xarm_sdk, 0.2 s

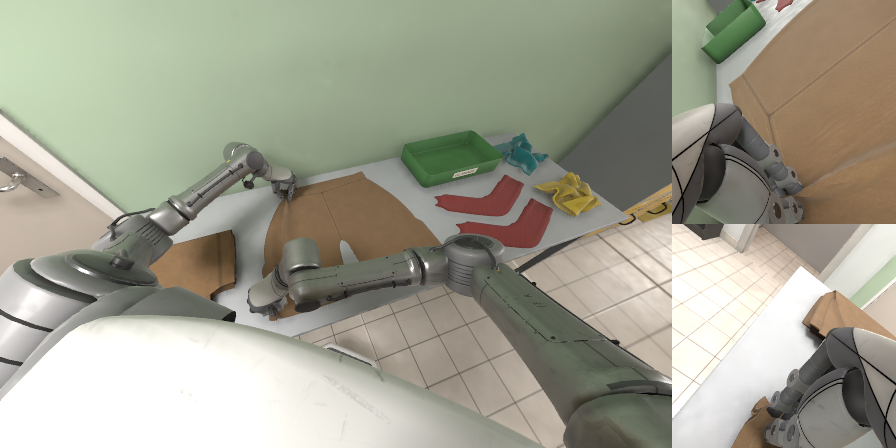R 218 245 820, -1 0 -100, -62 78 0, 0, tips 17 39 134, 25 53 135, 6 56 135, -11 52 132. L 603 400 819, 0 1 -100, -62 78 0, 1, tips 16 -37 134, 25 -53 135, 6 -56 136, -11 -52 131. Base. Head 20 54. Camera 123 28 1455, 54 20 -82, 34 -94 0
right.set_servo_cartesian([217.5, 244.7, 819.5, 179.7, -0.2, -141.6])
right.set_gripper_position(0)
right.move_thumb(16.6, 39.0, 134.2)
right.move_index(24.9, 52.8, 135.3)
right.move_middle(6.4, 55.7, 135.1)
right.move_ring(-11.1, 51.9, 132.0)
left.set_servo_cartesian([602.9, 400.1, 818.7, 179.8, 0.5, -141.7])
left.set_gripper_position(9)
left.move_thumb(16.3, -37.1, 134.4)
left.move_index(24.8, -53.0, 135.3)
left.move_middle(5.8, -55.8, 135.5)
left.move_ring(-11.1, -52.0, 131.3)
base.move(0.0, 0.0, 0.0)
head.move(20.2, 54.4)

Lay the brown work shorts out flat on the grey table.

right.set_servo_cartesian([219.6, 243.3, 837.6, 178.8, 0.0, -142.1])
right.move_thumb(20.2, 71.8, 119.1)
right.move_index(19.9, 34.7, 126.6)
right.move_middle(5.7, 45.5, 129.9)
right.move_ring(-11.1, 51.0, 131.7)
left.set_servo_cartesian([604.5, 399.5, 828.1, 179.2, 0.1, -141.7])
left.set_gripper_position(0)
left.move_thumb(20.4, -71.1, 119.3)
left.move_index(19.7, -34.0, 126.0)
left.move_middle(5.6, -45.6, 130.0)
left.move_ring(-11.1, -51.9, 131.3)
base.move(0.1, 0.1, 0.0)
